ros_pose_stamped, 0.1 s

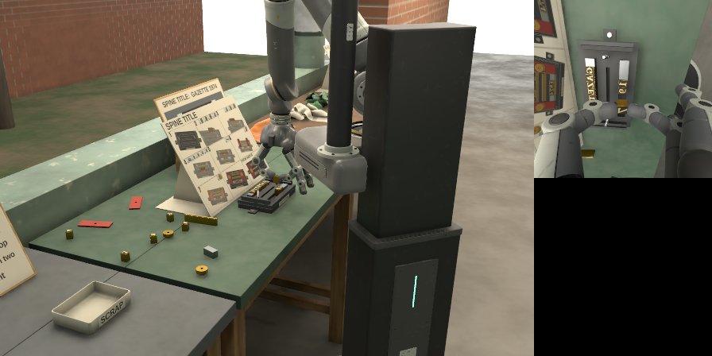R 386 129 875, 3 3 -100, -69 -72 -4, 12, tips 0 -19 157, 30 95 176, 0 16 160, -30 94 176. Base. Camera -1080 676 1462, 88 -31 -35, -33 -94 0
pose: {position: {x: 0.3860, y: 0.1287, z: 0.8755}, orientation: {x: -0.928, y: 0.371, z: -0.008, w: 0.018}}
gripper: {position: 0.0117}
thumb: {thumb_x: 0.0000, thumb_y: -0.0194, thumb_z: 0.1574}
index: {index_x: 0.0303, index_y: 0.0948, index_z: 0.1765}
middle: {middle_x: 0.0000, middle_y: 0.0155, middle_z: 0.1597}
ring: {ring_x: -0.0303, ring_y: 0.0944, ring_z: 0.1762}
base: {forward: 0.0000, left: 0.0000, turn_left: 0.000}

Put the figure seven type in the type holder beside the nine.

pose: {position: {x: 0.3862, y: 0.1289, z: 0.8728}, orientation: {x: -0.928, y: 0.371, z: -0.008, w: 0.018}}
gripper: {position: 0.0000}
thumb: {thumb_x: 0.0000, thumb_y: -0.0146, thumb_z: 0.1547}
index: {index_x: 0.0303, index_y: 0.0952, index_z: 0.1760}
middle: {middle_x: 0.0000, middle_y: 0.0062, middle_z: 0.1550}
ring: {ring_x: -0.0303, ring_y: 0.0940, ring_z: 0.1764}
